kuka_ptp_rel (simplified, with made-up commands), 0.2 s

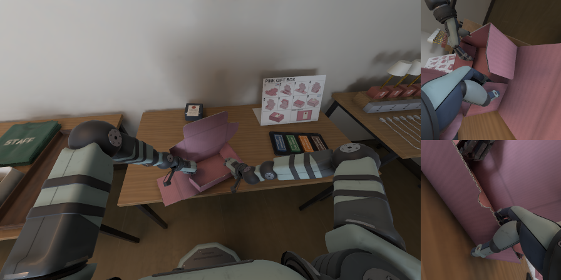R joints 87 45 50 112 6 43 -82, 491 -155 835, 20 -7 -98, 88 46 14, 75, tips 13 -4 104, 18 83 105, 3 83 105, -11 84 102. L joints 106 1 9 89 -25 -2 -88, 504 50 834, 24 5 -97, -3 100 5, 0, tips 12 -33 103, 17 -43 104, 2 -41 104, -10 -45 100. Torso joints 788. Base. Camera 130 -10 1518, 65 -7 -76, -11 -99 0

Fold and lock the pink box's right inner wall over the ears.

R: PTP_REL {A1 0.01, A2 -0.27, A3 0.11, A4 -0.43, A5 0.22, A6 -0.26, A7 0.25}
R: GRIP(75.0)
R: SET_ring({ring_x 1.1, ring_y 0.9, ring_z 0.0})
L: SET_thumb({thumb_x -0.9, thumb_y -0.1, thumb_z -0.1})
